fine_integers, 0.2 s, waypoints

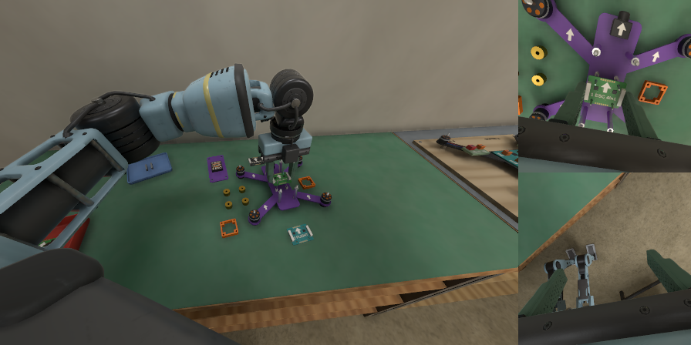R 365 -339 206, 0 0 -100, 0 -100 0, 110. L 548 79 58, 0 -1 -100, 58 -81 0, 50. Base. Head 19 44. Camera 218 27 380, 68 24 -69, 33 -95 0
36540,-33903,20576,31414,6,6,11000,54797,7948,5778,29865,9564,-68,4981,0,0,0,3317,7606

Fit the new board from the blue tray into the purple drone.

36544,-33902,20576,31414,6,6,11000,54790,7941,4722,29909,9427,-67,4791,-48,26,4,3311,7606
